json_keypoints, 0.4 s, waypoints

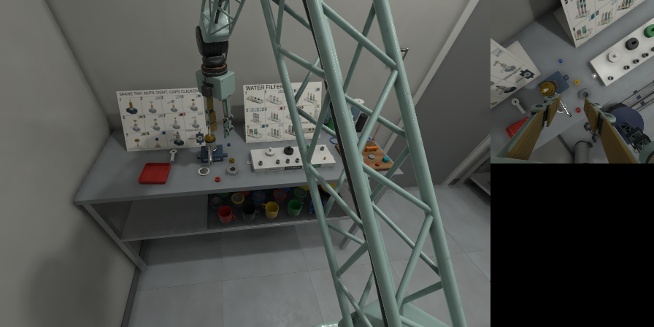R 830 227 212, 0 0 -100, -67 -74 0, 64. Camera 62 201 737, 72 -8 -69, -10 -99 0
{"arm": {"points": [830.2, 227.1, 332.3, 858.1, 258.1, 212.3, 802.0, 196.0, 212.4]}}

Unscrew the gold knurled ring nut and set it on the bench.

{"arm": {"points": [879.4, 268.2, 338.1, 915.0, 289.7, 218.0, 843.8, 245.7, 218.2]}}
